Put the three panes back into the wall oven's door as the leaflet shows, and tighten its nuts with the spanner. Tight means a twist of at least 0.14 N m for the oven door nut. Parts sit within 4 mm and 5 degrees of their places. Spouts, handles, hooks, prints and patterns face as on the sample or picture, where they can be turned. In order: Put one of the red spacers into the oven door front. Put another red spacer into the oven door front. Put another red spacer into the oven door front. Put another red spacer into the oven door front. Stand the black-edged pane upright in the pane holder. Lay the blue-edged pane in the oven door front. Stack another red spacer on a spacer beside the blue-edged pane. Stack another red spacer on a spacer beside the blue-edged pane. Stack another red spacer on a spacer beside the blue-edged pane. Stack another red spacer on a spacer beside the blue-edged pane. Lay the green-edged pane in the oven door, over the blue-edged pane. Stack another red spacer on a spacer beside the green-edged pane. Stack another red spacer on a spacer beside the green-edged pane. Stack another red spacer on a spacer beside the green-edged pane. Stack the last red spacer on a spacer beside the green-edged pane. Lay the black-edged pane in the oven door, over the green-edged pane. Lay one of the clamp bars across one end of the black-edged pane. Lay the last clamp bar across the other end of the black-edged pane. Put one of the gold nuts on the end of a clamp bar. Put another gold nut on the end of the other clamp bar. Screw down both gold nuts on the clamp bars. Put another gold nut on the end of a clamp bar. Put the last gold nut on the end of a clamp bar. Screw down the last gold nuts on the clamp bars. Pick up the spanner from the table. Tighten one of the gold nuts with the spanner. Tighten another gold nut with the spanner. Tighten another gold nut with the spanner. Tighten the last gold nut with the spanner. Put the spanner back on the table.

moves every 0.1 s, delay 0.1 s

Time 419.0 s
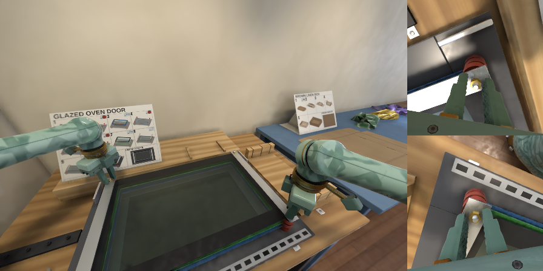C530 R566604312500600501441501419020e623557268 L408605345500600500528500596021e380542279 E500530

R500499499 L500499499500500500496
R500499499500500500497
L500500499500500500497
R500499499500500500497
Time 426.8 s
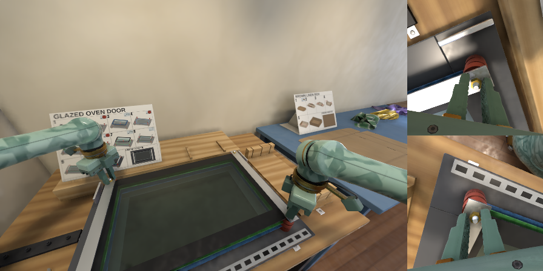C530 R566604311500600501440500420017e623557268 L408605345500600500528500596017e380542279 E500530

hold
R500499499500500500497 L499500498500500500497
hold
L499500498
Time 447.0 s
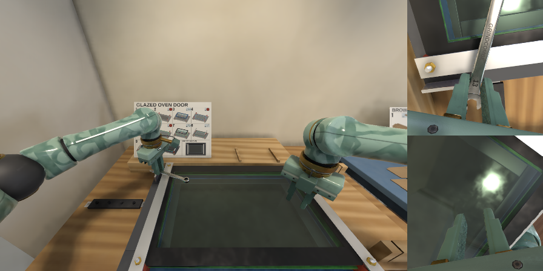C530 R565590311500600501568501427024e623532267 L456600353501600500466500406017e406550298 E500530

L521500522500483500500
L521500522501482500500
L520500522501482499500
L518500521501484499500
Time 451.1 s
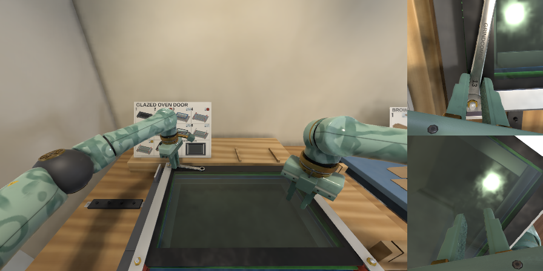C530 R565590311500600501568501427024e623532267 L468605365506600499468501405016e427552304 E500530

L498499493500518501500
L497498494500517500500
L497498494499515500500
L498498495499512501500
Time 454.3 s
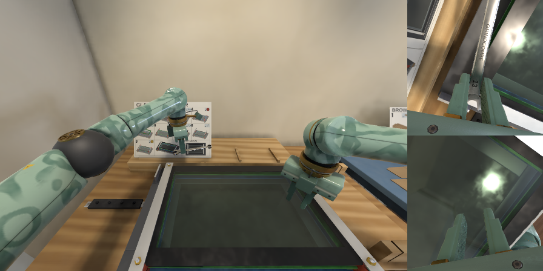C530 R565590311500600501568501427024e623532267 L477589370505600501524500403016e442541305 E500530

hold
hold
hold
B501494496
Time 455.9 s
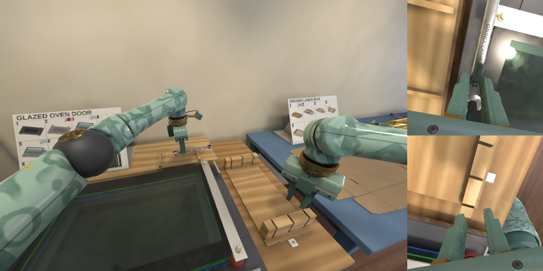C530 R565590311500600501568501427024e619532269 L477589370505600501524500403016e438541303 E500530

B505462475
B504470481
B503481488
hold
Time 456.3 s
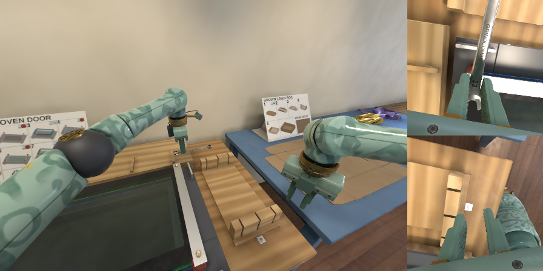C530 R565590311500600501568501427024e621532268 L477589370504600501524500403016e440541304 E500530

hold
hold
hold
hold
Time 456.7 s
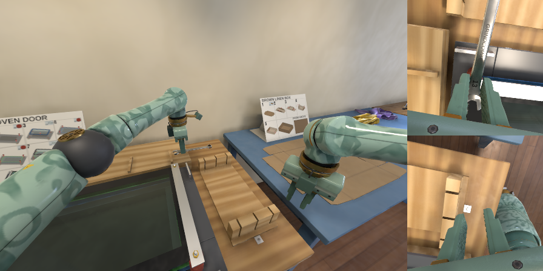C530 R565590311500600501568501427024e623532267 L477589370505600501524500403016e443541305 E500530

hold
hold
L500505499
L502512499
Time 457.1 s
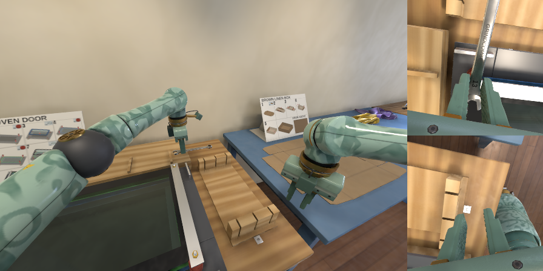C530 R565590311500600501568501427024e623532267 L477589370505600501524500403016e443541305 E500530

L503519500500501500500
L502522500
L502518500
L502512499
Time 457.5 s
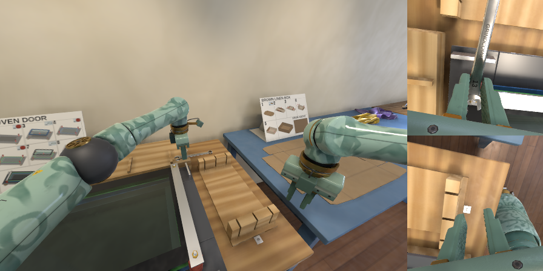C530 R565590311500600501568501427024e623532267 L478598370505600501523500403016e443545305 E500530

L501506499
hold
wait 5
L501499499
hold
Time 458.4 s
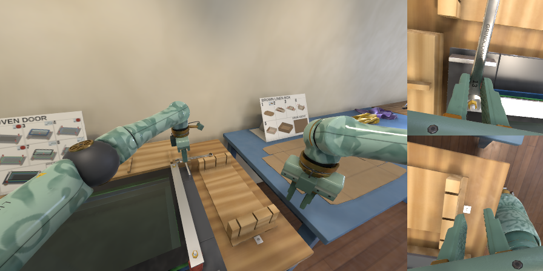C530 R565590311500600501568501427024e623532267 L478600370505600501523500403016e443547305 E500530

L500499499
hold
hold
L500499500501502499500
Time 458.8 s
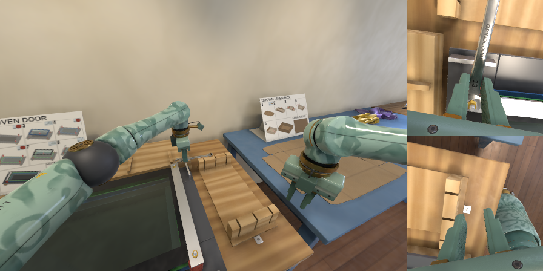C530 R565590311500600501568501427024e623532267 L478600370505600501523500403016e443547305 E500530

L500501500501503498500
L500505500
L500509500
L501510499
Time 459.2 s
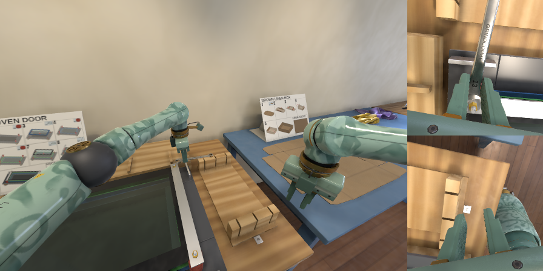C530 R565590311500600501568501427024e623532267 L478601370506600502520500402016e442548305 E500530

L500509499
hold
hold
hold
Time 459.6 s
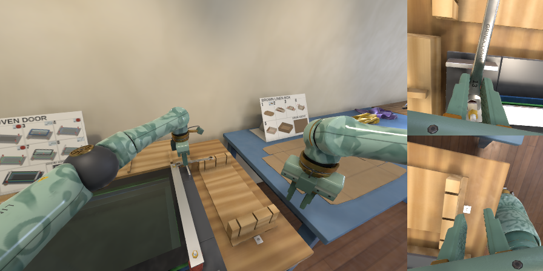C530 R565590311500600501568501427024e623532267 L478605370506600502520500402016e442550305 E500530

L499499499501500499500
L497500499501499498500
L496500498
L497499498
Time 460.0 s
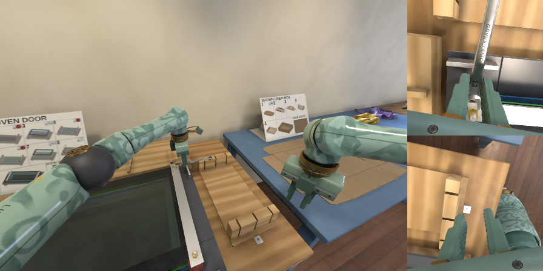C530 R565590311500600501568501427024e623532267 L478605370507600503521501402016e439551305 E500530

L498499498
L497499498
hold
hold
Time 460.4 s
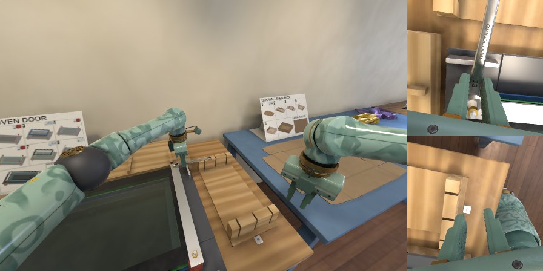C530 R565590311500600501568501427024e623532267 L476605369508600503521501402016e437551305 E500530

L500499499500500500500
hold
L499499499
L496499497
L493499495500501500500
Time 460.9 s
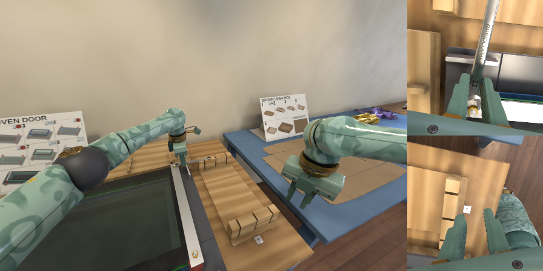C530 R565590311500600501568501427024e623532267 L476605369508600502521501402016e436551305 E500530

L494499495500504500500
L498499496500507500500
L500499497500511500500
L500499496500514500500
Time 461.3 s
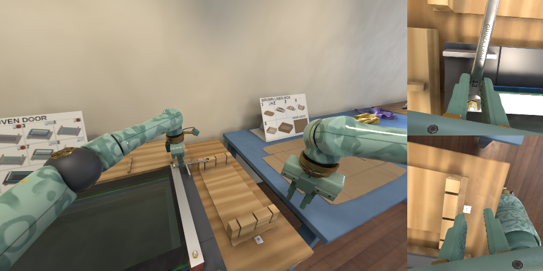C530 R565590311500600501568501427024e623532267 L474605368508600502516501401016e432552305 E500530

L500499495500516500500
L500499495500517500500
L500499495500517500500
L499499495500517500500
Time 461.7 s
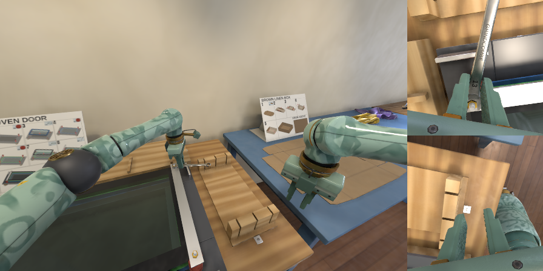C530 R565590311500600501568501427024e623532267 L474605366508600500492501400016e431553304 E500530

L499499495500517500500e497498500
L499499495500517500500
L498499495500517500500
L498499495500517500500
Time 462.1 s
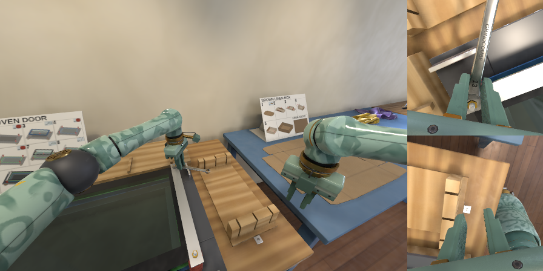C530 R565590311500600501568501427024e623532268 L474605364508600498467501406016e430553304 E500530

L498499496500516500500
L498499496500514500500
L498499497500510500500
L498499498500507500500
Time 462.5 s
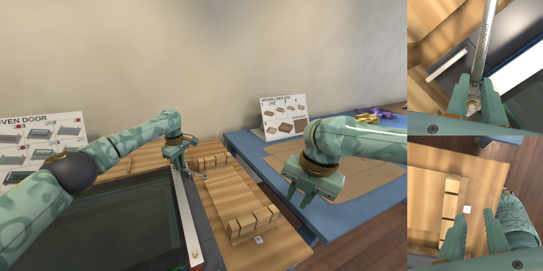C530 R565590311500600501568501427024e623532267 L474605362508600496446501416016e429554304 E500530

L499499499
hold
hold
L499499499500503501500
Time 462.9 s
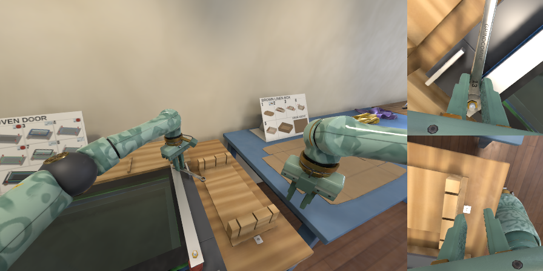C530 R565590311500600501568501427024e623532267 L473605361508600495441501419016e429554304 E500530

L498499499500506501500
L498499498500508500500
L497499497500511500500
L497499497500512500500
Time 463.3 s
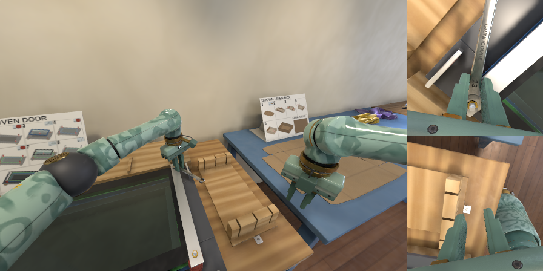C530 R565590311500600501568501427024e623532268 L473605361507600494436500424016e429554304 E500530

L497499497501511500500
L498499498501509500500
L498499498500507501500
hold
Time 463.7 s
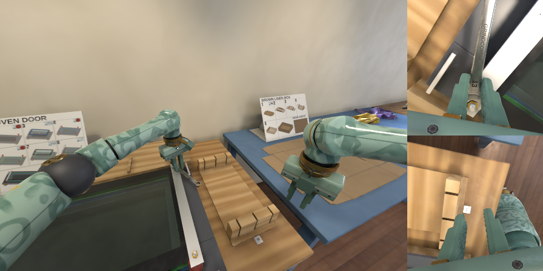C530 R565590311500600501568501427024e623532267 L472605360507600494425501434016e428555304 E500530

hold
L498499499500504500500
L498499499500506500500
L497499498500509500500
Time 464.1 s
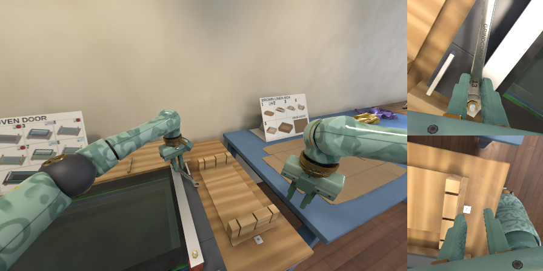C530 R565590311500600501568501427024e623532267 L472605360506600493422501437016e428555304 E500530

L496499498500512500500
L496499498500513501500
L496499498500512501500
L497499498500510500500
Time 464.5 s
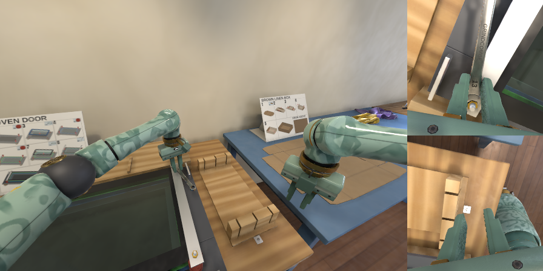C530 R565590311500600501568501427024e623532268 L471605359506600492414501448016e427556304 E500530

L497499499500508500500
hold
hold
L499499500501499501500
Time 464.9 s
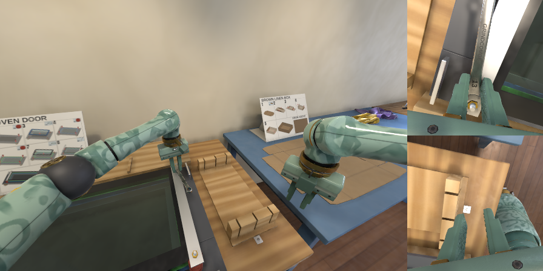C530 R565590311500600501568501427024e623532268 L471605359505600492410501456016e427556304 E500530

L500499501501496501500
L501499501500494500500
L502499500500493500500
L506499496
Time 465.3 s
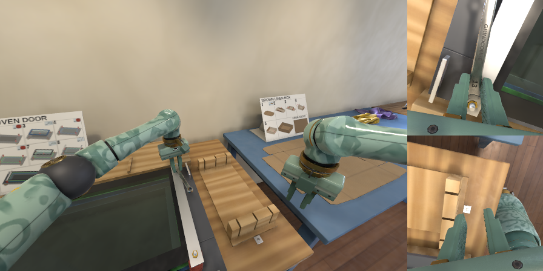C530 R565590311500600501568501427024e623532268 L471605359505600492412500452016e427556304 E500530

L510497492
L508488493
L504479495500499500500
L505483491500493499500
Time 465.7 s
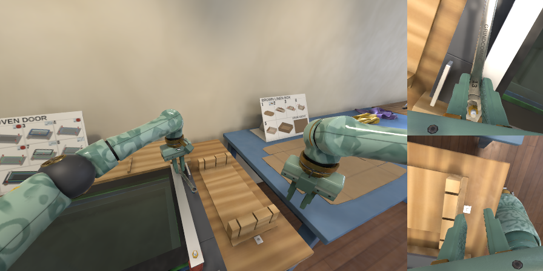C530 R565590311500600501568501427024e623532267 L474603357505600493414500449016e427555304 E500530

L508492484500487500500
L509498480500484500500
L510499479499483500500
L510500478499482500500
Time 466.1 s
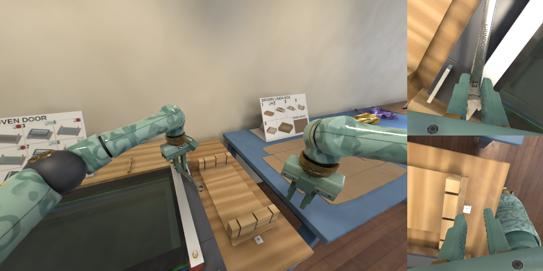C530 R565590311500600501568501427024e623532267 L477599351506600495424501435016e423552303 E500530

L510500478500482499500
L510500477500482499500
L510499477499482500500
L511499478499483500500
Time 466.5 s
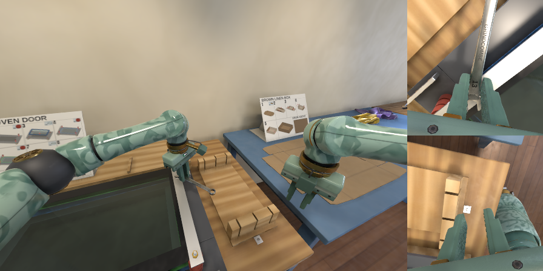C530 R565590311500600501568501427024e623532267 L482599341508600497445502416016e418551302 E500530

L510500479499483500500
L510500479499482499500
L510500478500482499500
L510499478500482500500
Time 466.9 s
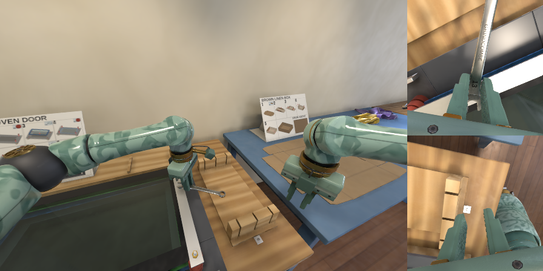C530 R565590311500600501568501427024e623532267 L486599332508600498470501405016e416548302 E500530

L510499478499482500500
L510500479499483500500
L510500479500483500500
L510500478500482500500
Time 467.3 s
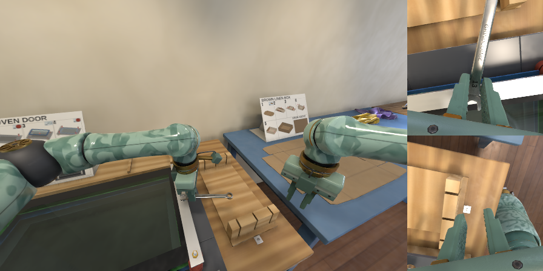C530 R565590311500600501568501427024e623532267 L491599323508600501497501400016e417544302 E500530

L510499478500482500500
L509499478500482500500
L509500478500482499500
L510500478499482499500
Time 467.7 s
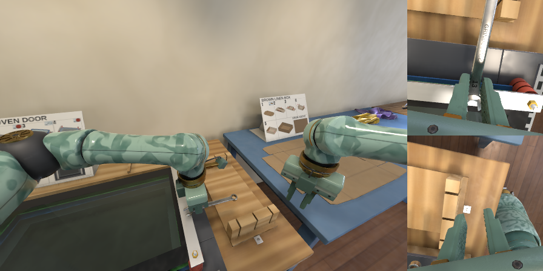C530 R565590311500600501568501427024e623532267 L495599313508600504525502403016e420539303 E500530

L510499479499483500500
L510500479500483500500
L508500480500483500500
L507503484500487500500
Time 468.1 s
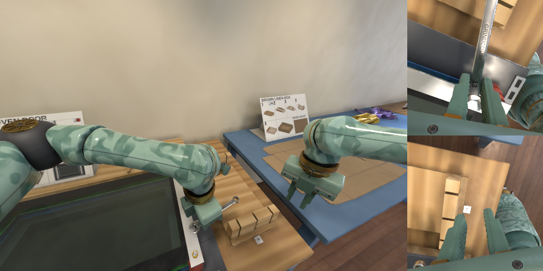C530 R565590311500600501568501427024e623532267 L500600304507600506551502414016e425534303 E500530

L505507487500491500500
L503510493500494499500
L501511497
L500507498
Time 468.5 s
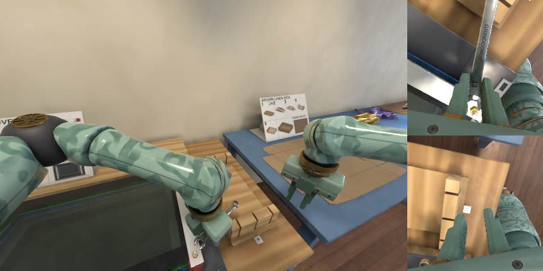C530 R565590311500600501568501427024e623532268 L502603299506600507563502423016e429533303 E500530

hold
hold
L500500498500502500500
L500500497500504500500
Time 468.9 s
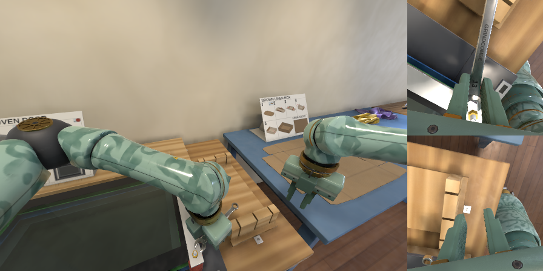C530 R565590311500600501568501427024e623532267 L502605298506600507564501423016e429534304 E500530

L500499497500504500500
L499499497500503500500
L498500496
L498500496
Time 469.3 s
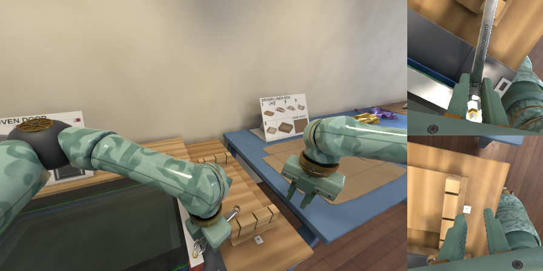C530 R565590311500600501568501427024e623532267 L502605297507600506559501420016e429535304 E500530

hold
L499499498
hold
hold
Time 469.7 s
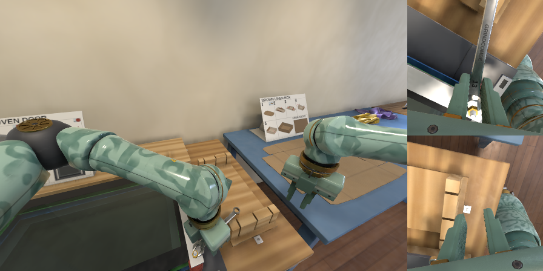C530 R565590311500600501568501427024e623532267 L502605296507600506559501419016e428535304 E500530

L498499496499500501500
L495499492499501501500
L497499493500504501500
L500499495500507500500
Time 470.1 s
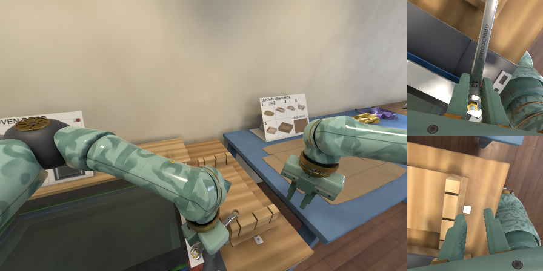C530 R565590311500600501568501427024e623532267 L500605294506600506558501419016e428534303 E500530

L501499495499511500500
L502500494499515501500
L501500494500517501500
L501500494500517500500
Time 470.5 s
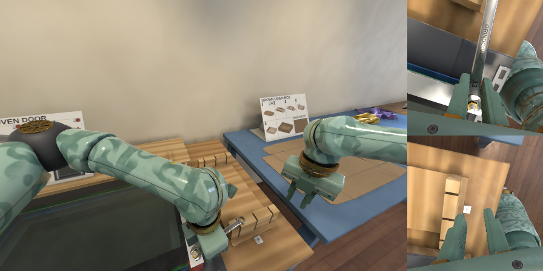C530 R565590311500600501568501427024e623532267 L501605293506600504542501409016e428536304 E500530

L501500494500518500500
L501500493500518500500
L500500493500518501500
L500500493500519501500
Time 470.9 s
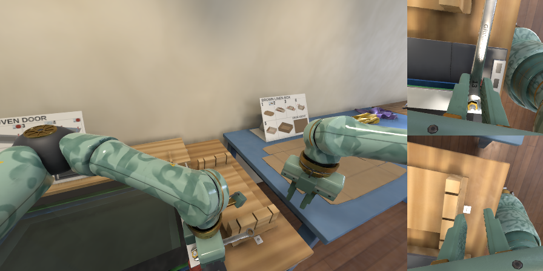C530 R565590311500600501568501427024e623532267 L502605291507600503519501402016e428538304 E500530

L499500493500519500500
L499500493500519500500
L498500494500517501500
L498500494500515501500
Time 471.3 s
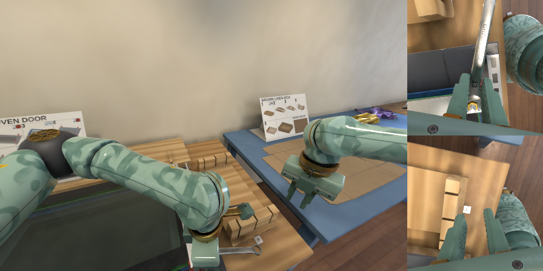C530 R565590311500600501568501427024e623532267 L503605289508600501494502400016e428541304 E500530

L498500495500512501500
L498500496499509501500
hold
L498500498500504501500
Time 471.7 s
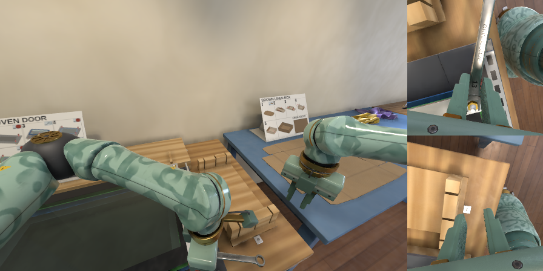C530 R565590311500600501568501427024e623532267 L503605288508600500482501402016e429542304 E500530

hold
hold
L498500499500500500500
L498500500500497500500
L499500501500495501500
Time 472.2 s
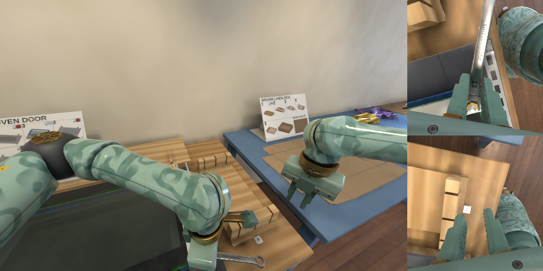C530 R565590311500600501568501427024e623532267 L503605288508600500483502402016e428542304 E500530

L501499502500494500500
L508498503500496500500e507502501
L513496503
L509486502
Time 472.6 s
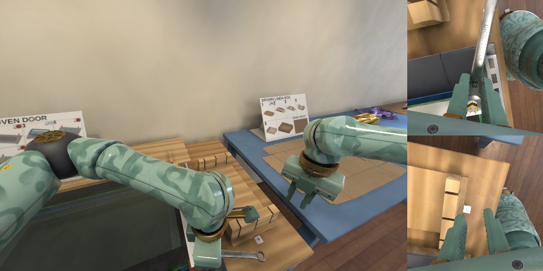C530 R565590311500600501568501427024e623532268 L505605289507600500489501401016e430541305 E500530

L500476502500501499500
L481478506500505499500
L463484511500510500500
L453489514500513501500
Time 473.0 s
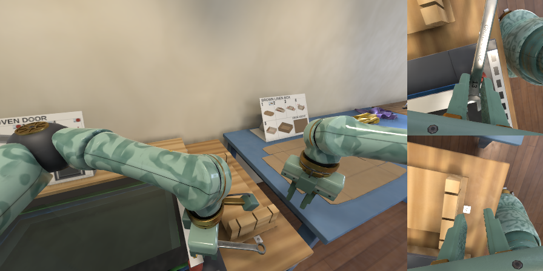C530 R565590311500600501568501427024e623532268 L500596291508600500484501401016e427537304 E500530

L450490516500514501500
L449490516500514500500
L450490516500515500500e452508477
L452491515500514501500e459508477
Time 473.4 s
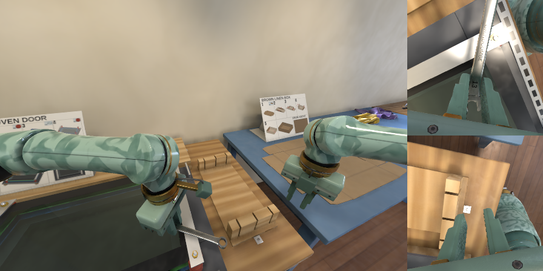C530 R565590311500600501568501427024e623532267 L479592299508600499463502407016e405538297 E500530

L457492513500512501500
L468494510500509501500
L479496506500506501500
L490498503
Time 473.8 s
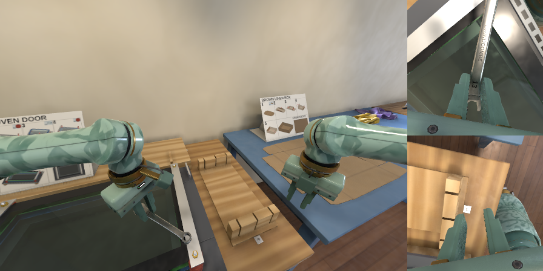C530 R565590311500600501568501427024e623532267 L462588304507600497448501414016e390540288 E500530

hold
L500500500
hold
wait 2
B500501503
